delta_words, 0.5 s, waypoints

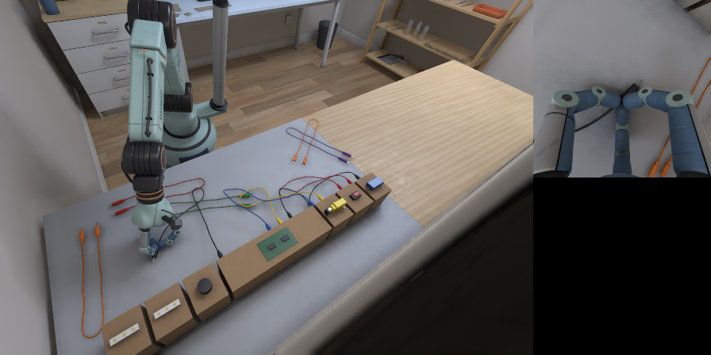R -252 628 257, -4 89 -45, -90 -22 -37, 4, tips 0 -11 133, 9 5 131, -8 5 133. Base. Camera 636, 5 78 63, 100 -6 0

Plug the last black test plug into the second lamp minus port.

R up 40 tipaway 0 close 4t500503498i500500501m504496496 B500500500
